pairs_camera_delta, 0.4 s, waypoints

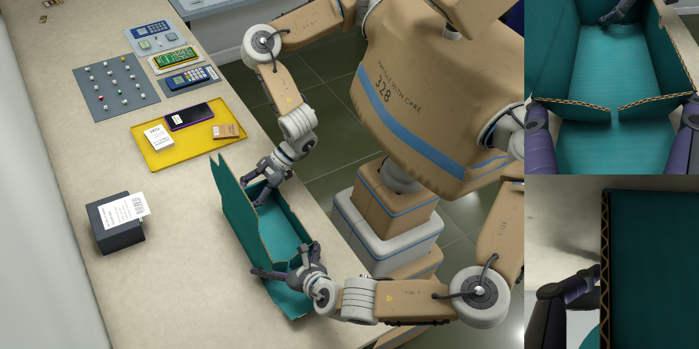R -52 75 1267, -64 72 28, 49 66 -58, 6, tips 0 -16 146, 0 6 143. L 55 201 1139, -38 -21 90, 89 -34 30, 126, tips 0 84 141, 0 -82 144. Base. Camera 1053, 2 -63 -78

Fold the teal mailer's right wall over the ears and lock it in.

R: position x=-1 y=+7 z=+4 rotation rx=-1.8 ry=-3.3 rz=+2.0 grip=-6 thumb thumb_x=+0 thumb_y=+9 thumb_z=-3 index index_x=+0 index_y=-2 index_z=-1 | L: position x=+0 y=-2 z=+2 rotation rx=+0.1 ry=+0.2 rz=+0.2 grip=-1 thumb thumb_x=+0 thumb_y=-6 thumb_z=+3 index index_x=+0 index_y=+9 index_z=+4 | base forward=+0 left=+0 turn_left=+0.0
